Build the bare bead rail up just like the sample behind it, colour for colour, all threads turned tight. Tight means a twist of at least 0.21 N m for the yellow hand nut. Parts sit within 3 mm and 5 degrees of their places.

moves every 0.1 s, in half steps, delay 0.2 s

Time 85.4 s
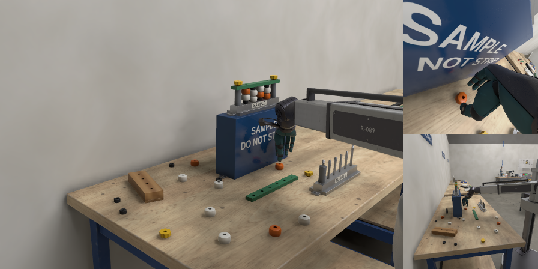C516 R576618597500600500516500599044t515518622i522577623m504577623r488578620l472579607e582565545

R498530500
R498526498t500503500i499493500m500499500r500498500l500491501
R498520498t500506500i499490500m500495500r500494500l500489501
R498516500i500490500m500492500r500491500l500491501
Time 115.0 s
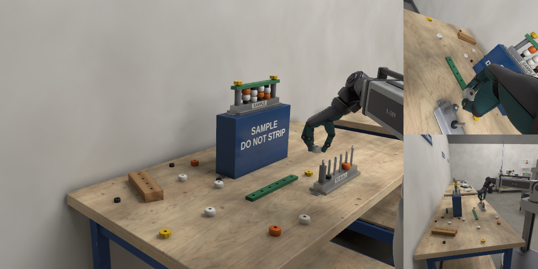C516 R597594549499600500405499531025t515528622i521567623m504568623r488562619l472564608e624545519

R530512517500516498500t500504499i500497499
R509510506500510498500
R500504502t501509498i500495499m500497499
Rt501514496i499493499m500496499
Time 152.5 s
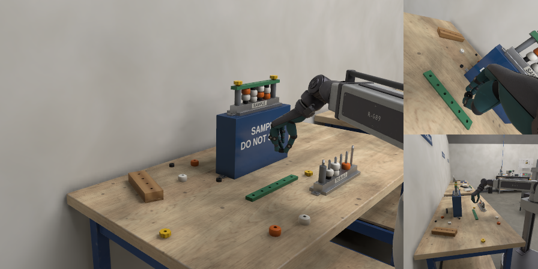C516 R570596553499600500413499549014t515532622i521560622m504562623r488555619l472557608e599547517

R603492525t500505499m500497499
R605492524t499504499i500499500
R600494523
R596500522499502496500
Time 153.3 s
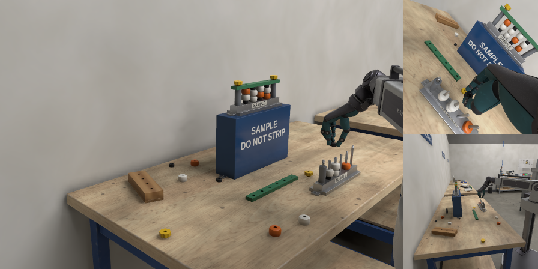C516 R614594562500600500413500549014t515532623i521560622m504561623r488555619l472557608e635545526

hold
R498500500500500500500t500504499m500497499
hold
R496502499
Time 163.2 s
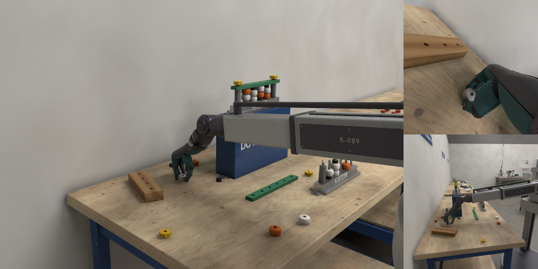C516 R486628568500600500423500564025t515527621i521566623m504567623r488561619l472562608e526574534

R522474486t501510498i500493499
R545476469t501509498i499494499m500496499
R565478457500498500500t501507499i499495499
R580478452t501506498i500498499m500498499
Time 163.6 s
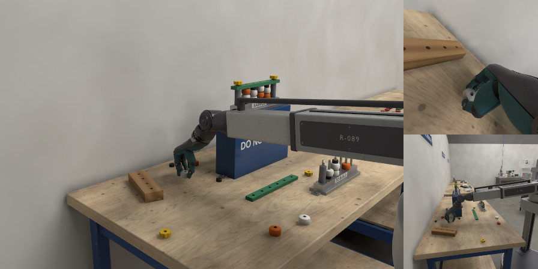C516 R489623565500600500423500564025t515526622i521565623m504567623r488560619l472562608e528570532

R588478452500498500500t501504499
R593480453t500503499
R594480461t500505499
R596480471498498498500t501510497i499495499m500497499
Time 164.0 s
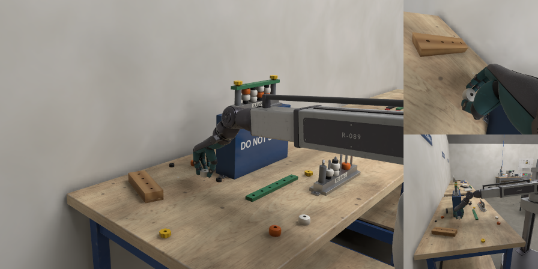C516 R507618555500600501422499563026t515526622i521566623m504567623r488560619l472562608e544566522

R598480481t501514496i499493499m500496499
R600480489500498498500t501514496
R600478499500498498500i500492499m501495499
R600478509t501512497m501495498
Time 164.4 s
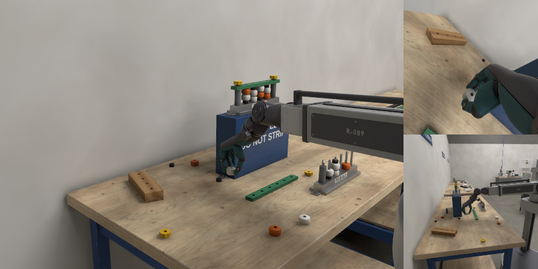C516 R529613549500600500421500562025t515527621i521566623m504567623r488560619l472562608e564562514

R601478517500498498500t501510497i500493498
R600480521t501508498i499494499
R597482526498498498500t500507499i499495499m500496499
R595480528t500508498
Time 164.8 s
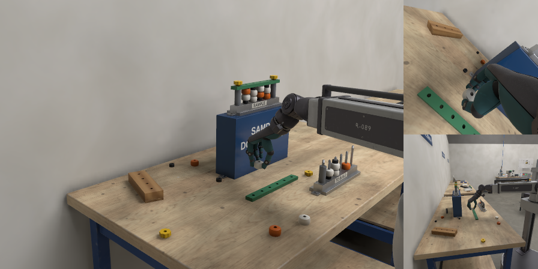C516 R549609550500600500421499561025t515527622i521566623m504567623r488560619l472562608e583557513

R596480532500498498500
R596482532t501508498i500496499m500497499
R596482534500498498500t501506498
R592482535t501506499i500497499
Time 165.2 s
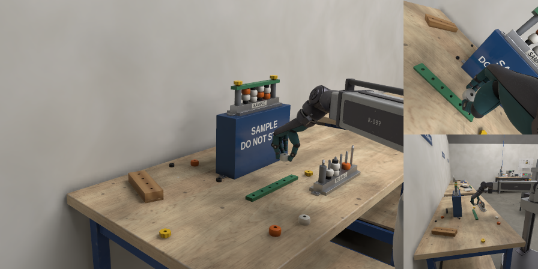C516 R571605556500600500420500560025t515526622i521566623m504567623r488560619l472562608e600554518

R592482535
R594480534500498498500t501509498i500495499
R595480536t501511497i500494499m500496499
R592480535
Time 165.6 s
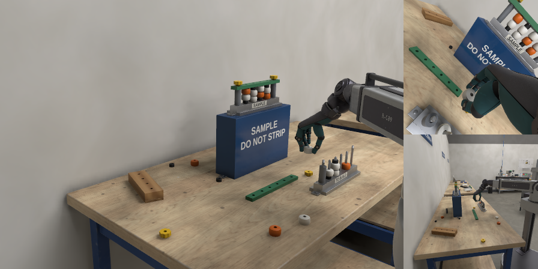C516 R595600565500600500419500559026t515526622i521566623m504567623r488560619l472562608e618551525

R592480535r500499500
R592482533500498500500
R587486530t500509498
R576492526
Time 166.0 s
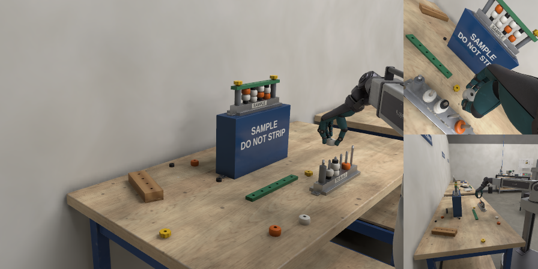C516 R616595572500600500418500558025t515527622i521566623m504567623r488560619l472562608e635547533

R551502519t500508498
R527508511500498498500i499495499
R509506504t500507498
R502502500
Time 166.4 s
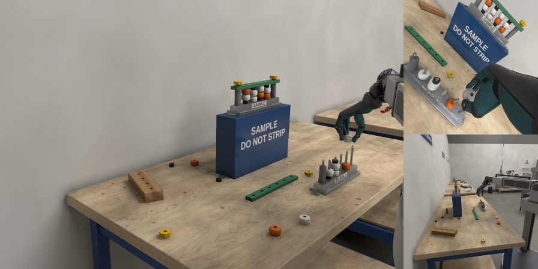C516 R631595577499600500418499557025t515526622i521566623m504567623r488559619l472562608e650546540

Ri500496500m500497499
hold
hold
Rt501506499
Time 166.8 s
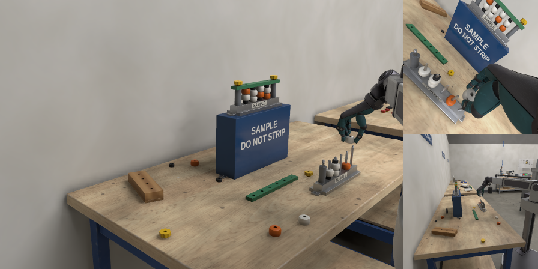C516 R632596578500600500417500556026t515526622i521566623m504567623r488559619l472562608e651546541

R496498499t501505499i500497499
R494498499t500504499i500498499
Rt500503499m501498499
hold
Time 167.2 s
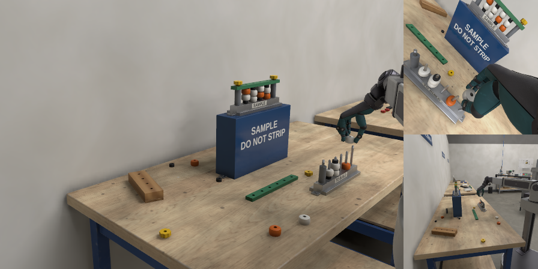C516 R632595578500600500417500556026t515526622i521566623m503567623r488559619l472562608e651546541

Ri500499500
Rt500505499i500498499
R495508493t501507499
R489522484t501508498i500497499
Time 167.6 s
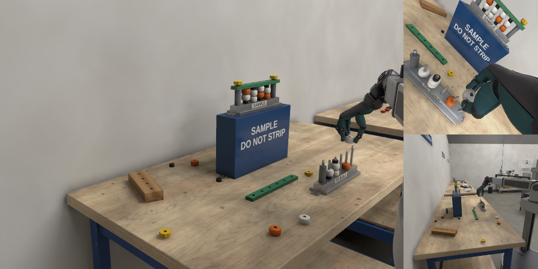C516 R631595578500600500417500556027t515525622i521566623m504567623r488559619l472562608e651546541

R488530482t501510497i500495499m500497499
R492526489t501512497i499493499m500495499
R496518499t501513497i499492499
R497514507
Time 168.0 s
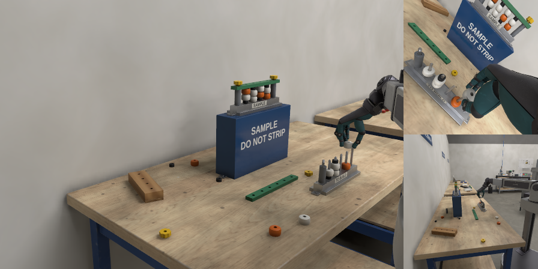C516 R630600575500600500417500556025t515527622i522566623m504567623r488559619l472562608e649550538

R497512507t501511497
R496508501t501508498i500494499
R498504498t500506498i500495499m500496498
Rt500504499i500496499m500497499
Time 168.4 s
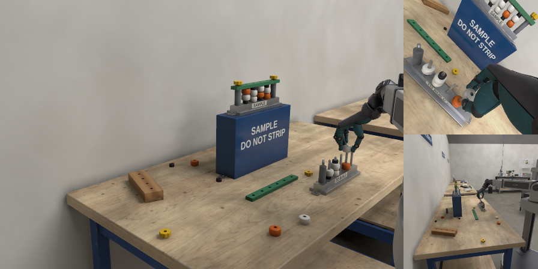C516 R630604576500600500417500556025t515527622i521566623m504567623r488559619l472562608e649553539

Rt500504499i500497499
Rt500504499
Rt500507498
R498506498t501509498i499496500m500497499
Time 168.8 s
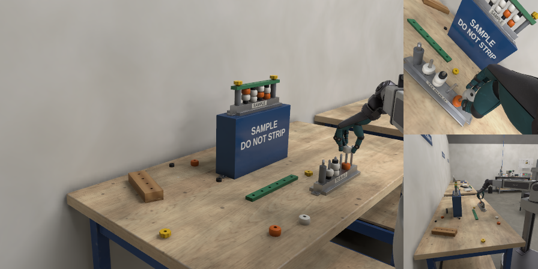C516 R630604576500600500417500556026t515525622i521566623m504567623r488559619l472562608e649553538

R498520498t501511497i499495499m500496499
R498530500t501511497i499494499
R496536501t501509498i500494499
R496534501t500504499i500497500m500498499
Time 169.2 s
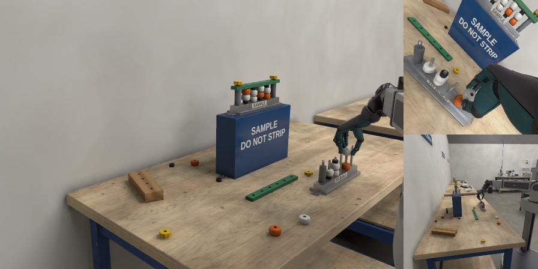C516 R630607575500600500417500556025t515526622i521566623m504567623r488559619l472562608e649555538

R498524500t500499500i500500501m500500499
R498514498i500501500m500501500r500501500l500501500
R498504498t500499500i500501500
Ri500501500m500501500r500502500l500502500
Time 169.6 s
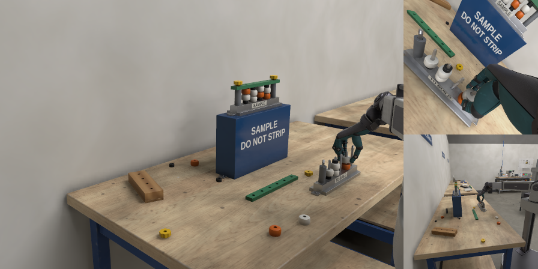C516 R630614576500600500417500556027t515525622i521567623m504568623r488559619l472562608e649561539

Rt500499500i500502500m500502500r500502500l500502500
Rt500495500i500506500m500505500r500506500l500506500
Rt500494500i500510500m500507500r500511500l501509500
Rt500496500i500508500r500511500l501510500
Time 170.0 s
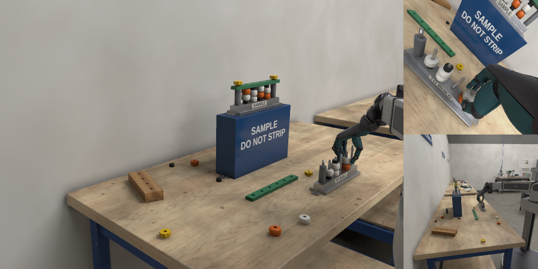C516 R630614576500600500417500556029t515525622i521568623m503569623r488561619l472563608e649561538

Rr500509500
Ri500500499r500505500l500506499
Ri500498499
hold
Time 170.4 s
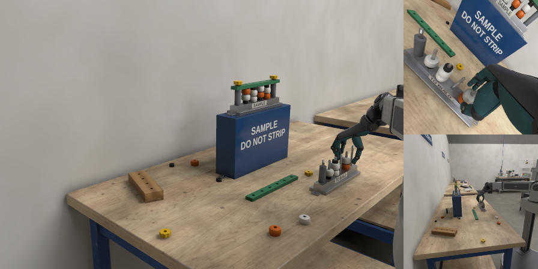C516 R630614576500600500417500556042t515520622i521577624m503576623r488574620l473574608e649561538

R498492500m501499500
R498484500
R498470500
R498454498
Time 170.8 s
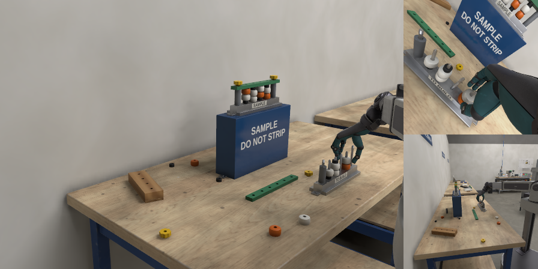C516 R630613576500600500417500556041t515520622i521575623m504575623r488575620l473577607e649561539

R498446498
R498444500
R498456500
R498470498
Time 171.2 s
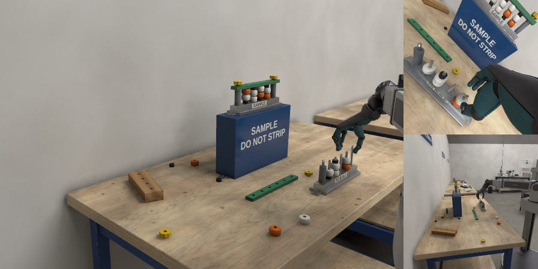C516 R630603576500600500417500556040t515520622i521575623m504575623r488575620l473577607e649553538

R498484500
R498494500
hold
hold
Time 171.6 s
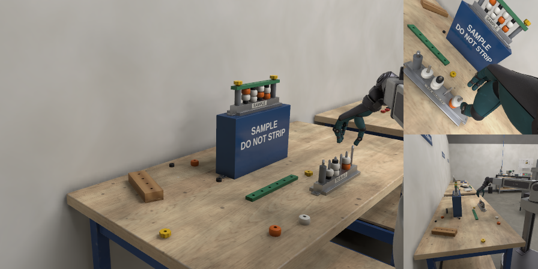C516 R630597576500600500417500556040t515520622i521575623m504575623r488575620l473577607e649547538

Ri500501500
Rt500496501i499506500m500495498r500498499
Rt500486502i498516499m500480490r500485495l501492500
Rt501480501i496523497m501472479r501472484l505473495
Rt501479500i496522496m501471471r503463468l508460478
Rt500482498m502479474r503472469l507465467
Ri498507498m501489484l504481470
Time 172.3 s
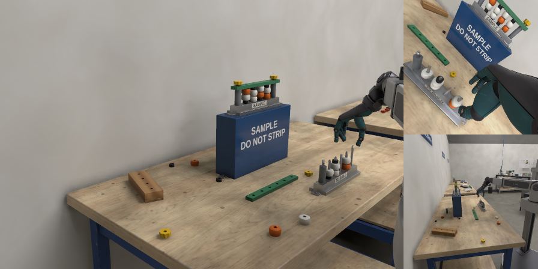C516 R630597576500600500417500556050t515508624i519589622m504557614r487561615l474568607e649547538

Rm500495492l503494484
Rr501499497l502499496
R494496499502500500500t500503500i500498501r501498494l501499496
R487488496502500498500t500507500i500495502
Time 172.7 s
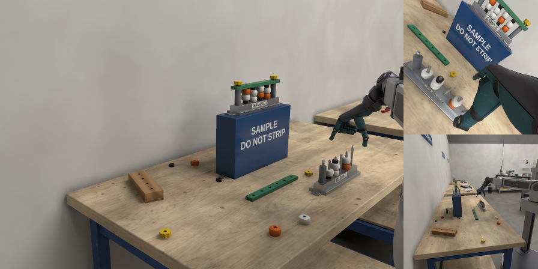C516 R630597576500600500417500556064t515491622i516603619m506537589r490534584l481533575e649547538

R472484491504498497500t500510500i500492502
R442490485507496496500t500511500i500490503
R414500478509496494500t500511500i500490502l501500500
R399510475509496494500t500511500
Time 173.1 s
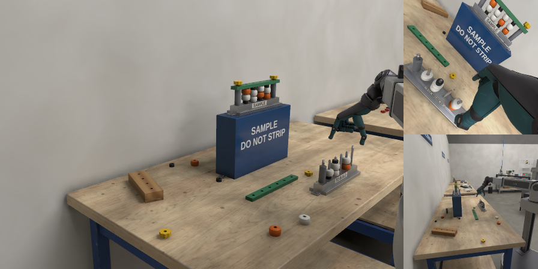C516 R627595575501600501417500556056t515497622i516599620m506536587r491532579l481532571e646546537

R393518474509496494500t500510500i499493501
R391520475509496494500t500508500i499492501
R391520475509496496500t500506500i500490501
R391520476509496496500t500504500i500489500
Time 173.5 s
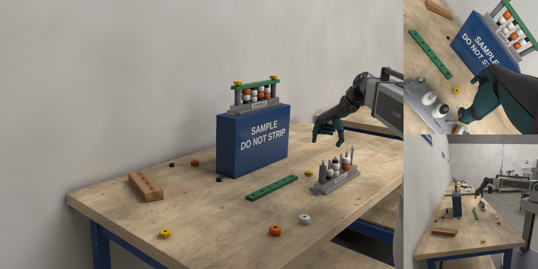C516 R606597570505600508415500553038t515510622i516589622m506536587r491532579l482532571e628547529

R391520476507494496500t500504500i500488500
R393518474507494496500t500504500i500495500
R393518472509496496500t500506500i500496500
R392520470509496496500t500506500i500497500
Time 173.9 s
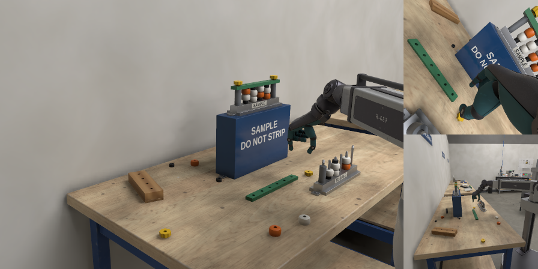C516 R583601565509599515414500551025t515516622i515576623m506536587r491532579l482532571e608551522

R394520470507496496500t500499500i500495500m500500499r500499498l500500499
R394520468507494496500t500498500i500501500r500500499l500501500
R395520472507494496500t500501500i499500500
R392522478509496496500i500498500l500500501
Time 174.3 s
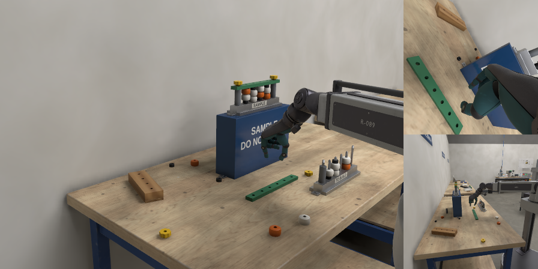C516 R563605559512597520412501548018t515522622i515572623m506536587r491532579l482532571e588555514

R393524493510496498500t500508498i500492499m500499498r500499498l501499499
R397526514509494496500t500502500i500499500m500500501r500499500l500500501
R407528537511496496500t500501500i500502500m500500501
R423530554511496496500
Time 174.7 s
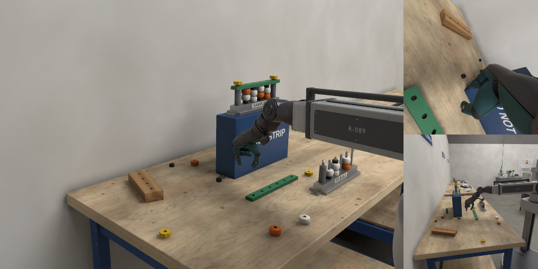C516 R536610554515595528411500545015t515523622i515569623m506536586r491532578l482532570e568560509

R442530556511496496500
R467526541508498498500l501500500
R486522521504498499500
R496512509
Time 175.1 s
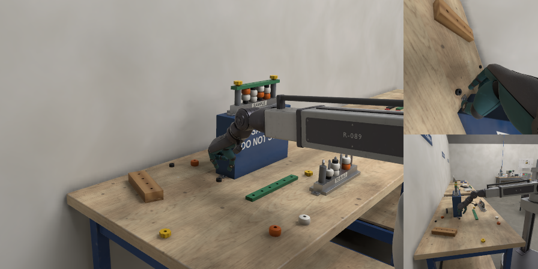C516 R519617564518591536409501542014t515524622i515570623m506536587r492531578l481532571e552566517

R499504504502500500500
hold
hold
hold
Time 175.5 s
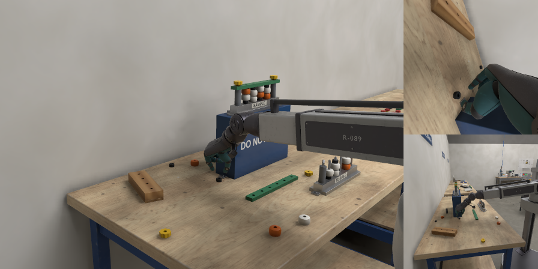C516 R517620567518591538409500541015t515524622i515570623m506536587r492531579l482532570e550569519

hold
R502500502
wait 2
R498510500
R500522498
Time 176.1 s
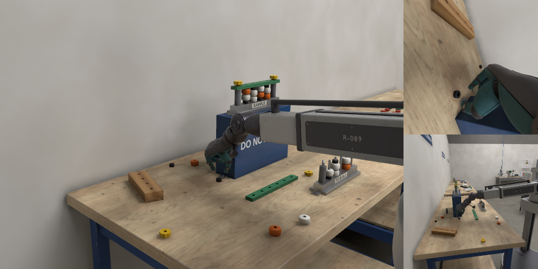C516 R518620567518591539409500542015t515524622i515570623m506536587r492531579l482532570e550569519

R500530498
R500532498t500502500
R498528500t500505500i500496500
R498520500t500508500i500493499
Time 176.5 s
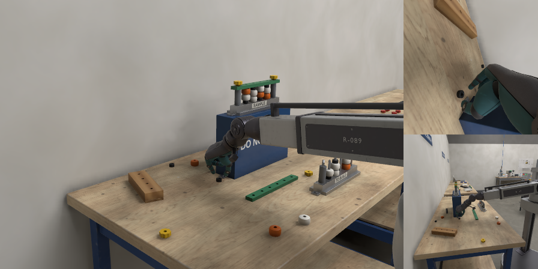C516 R518624567518591539409500542015t515524622i515570623m506536587r492531579l482532570e550572519

R500512500t500510500i501490499
Rt500504499i500497500m500500499r500500499
Rt502507497i501494499m501499496r500499496l501499497
Rt502509496i501491498m501498496l502499496
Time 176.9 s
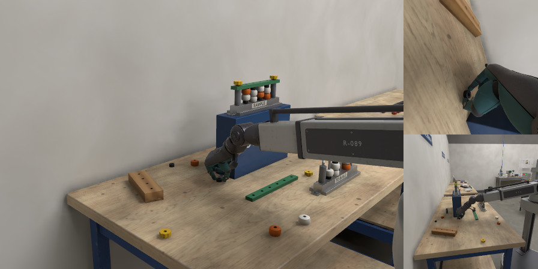C516 R518628567518591539409500542005t514530622i516564622m506536587r492531579l482532570e550576519

Rt501505498i501494499m500498496r500499496
R498500500t500502500i500497500m500498496r500499496l502499496
Rm500498496r500499496l501499496
Rm500499496r500499496
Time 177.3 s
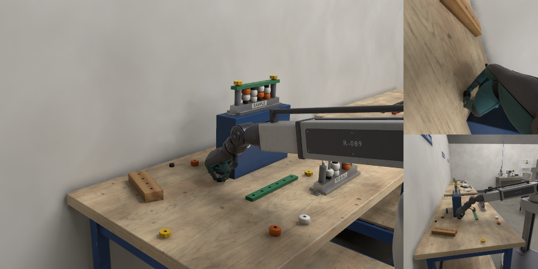C516 R518628567518591539409500542001t515533621i516563622m507534583r492530575l483531567e550576519

Rt501505499i501495499m500499497r500499496l500500498
hold
Rt500506499m500500498r500500497l500501500
R498490500
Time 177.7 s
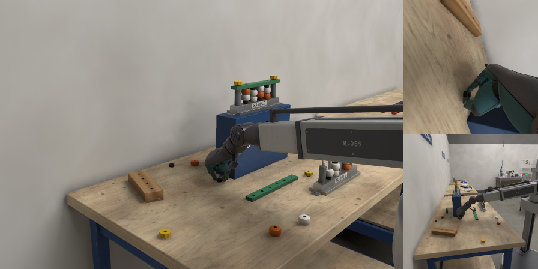C516 R518628567518591539409500542001t515532621i516563622m506533579r492529571l483530563e550576519

R502478498
R517470480500502500500
R535468461500504500500
R557468448500504500500
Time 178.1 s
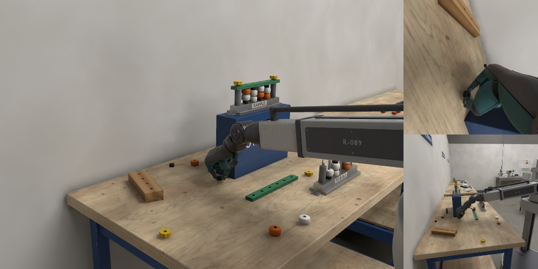C516 R518626567518591539409500542001t514532622i516563622m507533577r492529570l483531562e550574519

R574470449500506500500i501494499r500501498
R587470465t501507498i501493498m500500499l501500500
R597470485498504498500t501508498i501491498m500500497r500500497l501500498
R599472507t502509497i501490498m500499496r500499496l501500497
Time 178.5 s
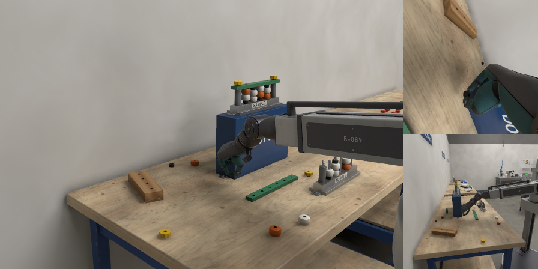C516 R528619558518590538410500544001t514532622i516563622m507533577r492529570l483531562e561568507

R598474523t502511497i501490498m500499496
R596476534t502512496i502488497m500500496r500500496l501500498
R595476538t501512496
R595476536t501510497i501491498r499500497l500500499
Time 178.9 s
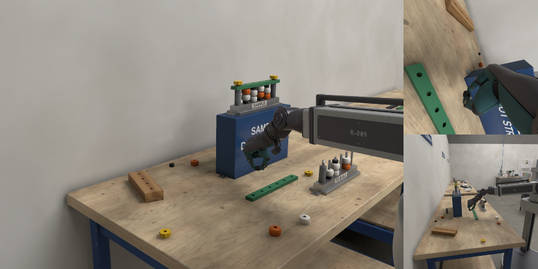C516 R552612556519591537411500546000t515532622i516562622m507532573r492529567l483531559e579562506

R596476534t501509497i501493498
R598476530502498498500t501508498i500494499
R598476523t501506498i501494499m500500501r500501499l501500502
R598476520t501507498i501493499
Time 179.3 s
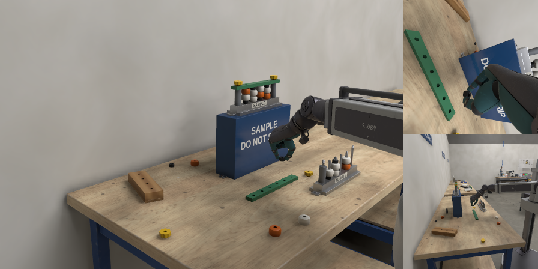C516 R573607564519591537411500546000t515532622i516562622m507533571r492529564l483531557e597558512

R598476520t501505499i501493499m500500502r500501500l501500503
R598476520t501508498i501493499l501500502
R600476519500498498500t501509497i501492498l501500501
R598476522t501509497i500494499m500500499r499500498l501500500
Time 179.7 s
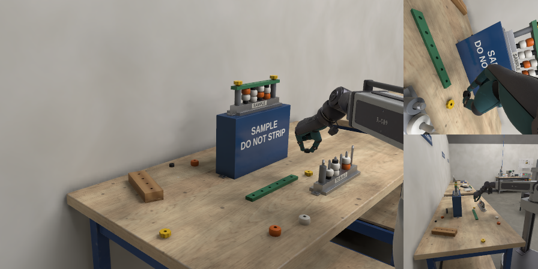C516 R596601569519591538411500545000t515532622i516562622m507533572r492529565l483531558e614554516

R596476524498498500500t501510497i501492498
R590482523500498500500t501508498i501493499
R578488521500498498500i501491498l501500500
R554500514t501507498i501493499m500500499r500500498
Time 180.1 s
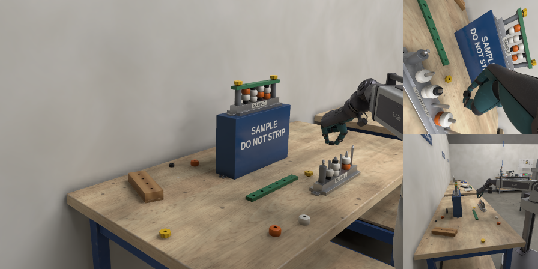C516 R618596574518591538410499543000t515533622i516563622m507533572r492529565l483531558e633549521

R528508509t501504499i501495499m500500501r500500499l501500501
R511508504i501495499m500500503r500500501l501500503
Rm500500504r500500502
Rt500505498l501501504
